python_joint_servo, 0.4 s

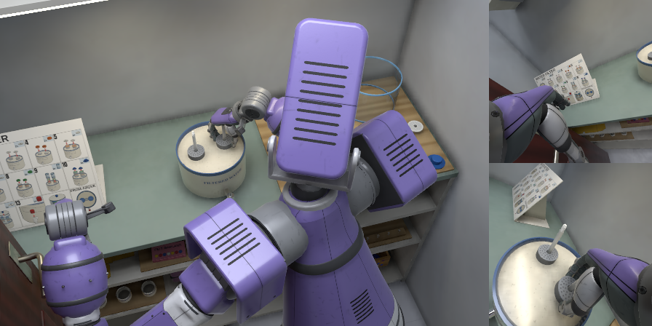R joints 50 29 -33 101 34 -76 16, 537 -128 145, 1 1 -100, 94 35 1, 45, tips 15 15 125, 24 75 126, 7 76 126, -10 43 56. L joints 21 60 25 127 63 -96 21, 392 376 312, 0 0 -100, -100 0 0, 96, tips 15 12 123, 21 -106 124, 4 -106 125, -13 -107 122. Torso joints 496. Base. Camera -337 417 1307, 51 -36 -78, -61 -80 -3
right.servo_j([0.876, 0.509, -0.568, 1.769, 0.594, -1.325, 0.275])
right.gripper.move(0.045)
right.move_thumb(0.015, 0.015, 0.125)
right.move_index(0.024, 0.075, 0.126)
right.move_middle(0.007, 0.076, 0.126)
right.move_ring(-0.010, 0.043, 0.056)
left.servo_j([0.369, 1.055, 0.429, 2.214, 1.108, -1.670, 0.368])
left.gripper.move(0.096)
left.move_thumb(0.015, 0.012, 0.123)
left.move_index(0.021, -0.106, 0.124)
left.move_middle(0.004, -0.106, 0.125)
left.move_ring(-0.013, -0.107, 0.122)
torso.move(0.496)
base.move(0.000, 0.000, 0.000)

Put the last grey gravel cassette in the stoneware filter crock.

right.servo_j([0.874, 0.509, -0.568, 1.766, 0.594, -1.321, 0.274])
right.gripper.move(0.056)
right.move_thumb(0.015, 0.009, 0.125)
right.move_index(0.024, 0.082, 0.126)
right.move_middle(0.007, 0.083, 0.126)
left.servo_j([0.370, 1.056, 0.427, 2.214, 1.108, -1.669, 0.368])
